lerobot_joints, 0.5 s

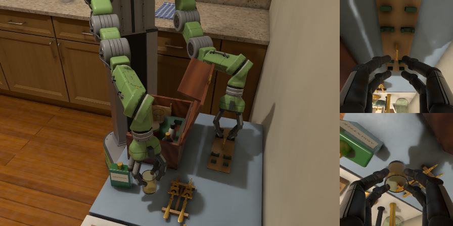R joints 6 46 24 24 153 97 51, 731 -259 857, 21 2 -98, -6 100 0, 27, tips 19 -21 146, 18 22 146, -18 24 146, -18 -23 146. L joints -5 18 36 53 48 -109 -91, 661 89 860, 27 -26 -93, 69 73 0, 20, tips 18 18 146, 18 -18 146, -18 -18 146, -18 18 147. Torso joints 681. Base. Camera 1282 -488 1570, -70 38 -61, 45 89 3
{"right_j1.pos": 6.2, "right_j2.pos": 45.8, "right_j3.pos": 23.5, "right_j4.pos": 24.0, "right_j5.pos": 152.6, "right_j6.pos": 97.4, "right_j7.pos": 50.6, "right_grip.pos": 22, "right_thumb_x.pos": 19.1, "right_thumb_y.pos": -21.0, "right_thumb_z.pos": 146.4, "right_index_x.pos": 18.4, "right_index_y.pos": 22.1, "right_index_z.pos": 145.9, "right_middle_x.pos": -18.4, "right_middle_y.pos": 23.7, "right_middle_z.pos": 145.9, "right_ring_x.pos": -18.4, "right_ring_y.pos": -22.7, "right_ring_z.pos": 145.7, "left_j1.pos": -5.0, "left_j2.pos": 17.7, "left_j3.pos": 36.4, "left_j4.pos": 53.5, "left_j5.pos": 48.4, "left_j6.pos": -109.1, "left_j7.pos": -91.2, "left_grip.pos": 16, "left_thumb_x.pos": 18.3, "left_thumb_y.pos": 18.2, "left_thumb_z.pos": 146.4, "left_index_x.pos": 18.4, "left_index_y.pos": -18.3, "left_index_z.pos": 146.3, "left_middle_x.pos": -18.4, "left_middle_y.pos": -18.0, "left_middle_z.pos": 146.4, "left_ring_x.pos": -18.4, "left_ring_y.pos": 18.5, "left_ring_z.pos": 146.6, "t1.pos": 681.0, "forward.pos": 0.0, "left.pos": 0.0, "turn_left.pos": 0.0}

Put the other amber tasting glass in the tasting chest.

{"right_j1.pos": 3.7, "right_j2.pos": 28.5, "right_j3.pos": 49.3, "right_j4.pos": 33.9, "right_j5.pos": 138.7, "right_j6.pos": 120.0, "right_j7.pos": 50.2, "right_grip.pos": 10, "right_thumb_x.pos": 18.5, "right_thumb_y.pos": -6.0, "right_thumb_z.pos": 141.0, "right_index_x.pos": 18.4, "right_index_y.pos": 0.4, "right_index_z.pos": 138.1, "right_middle_x.pos": -18.4, "right_middle_y.pos": 1.5, "right_middle_z.pos": 138.3, "right_ring_x.pos": -18.4, "right_ring_y.pos": -1.7, "right_ring_z.pos": 138.4, "left_j1.pos": -4.9, "left_j2.pos": 17.6, "left_j3.pos": 36.5, "left_j4.pos": 53.5, "left_j5.pos": 48.5, "left_j6.pos": -109.1, "left_j7.pos": -91.2, "left_grip.pos": 17, "left_thumb_x.pos": 18.3, "left_thumb_y.pos": 18.3, "left_thumb_z.pos": 146.4, "left_index_x.pos": 18.4, "left_index_y.pos": -19.1, "left_index_z.pos": 146.8, "left_middle_x.pos": -18.4, "left_middle_y.pos": -19.0, "left_middle_z.pos": 146.9, "left_ring_x.pos": -18.4, "left_ring_y.pos": 18.1, "left_ring_z.pos": 146.8, "t1.pos": 681.0, "forward.pos": 0.2, "left.pos": -0.1, "turn_left.pos": 0.0}
